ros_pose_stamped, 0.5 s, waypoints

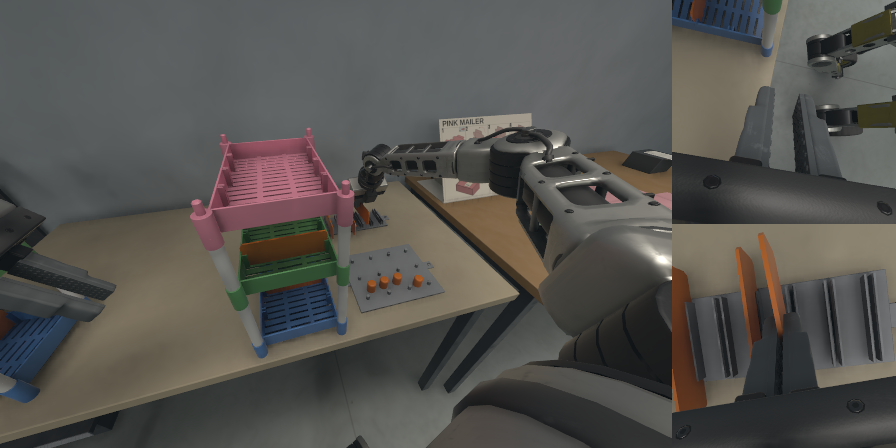R 620 -422 81, 46 -9 -88, -20 -98 0, 2. L 368 110 265, -14 -56 -82, -97 25 -1, 16. Base. Head -30 37. Camera 115 -44 473, 69 -40 -61, -50 -86 0
right_pose: {position: {x: 0.6199, y: -0.4225, z: 0.0810}, orientation: {x: 0.965, y: -0.096, z: 0.242, w: 0.025}}
right_gripper: {position: 0.0020}
left_pose: {position: {x: 0.3677, y: 0.1098, z: 0.2655}, orientation: {x: 0.583, y: -0.755, z: 0.187, w: 0.235}}
left_gripper: {position: 0.0157}
base: {forward: 0.0000, left: 0.0000, turn_left: 0.000}
head: {pan: -0.527, tilt: 0.650}

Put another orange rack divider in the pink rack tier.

right_pose: {position: {x: 0.5449, y: -0.3568, z: 0.2427}, orientation: {x: 0.955, y: 0.173, z: 0.238, w: -0.043}}
right_gripper: {position: 0.0000}
left_pose: {position: {x: 0.3676, y: 0.1099, z: 0.2655}, orientation: {x: 0.583, y: -0.755, z: 0.187, w: 0.235}}
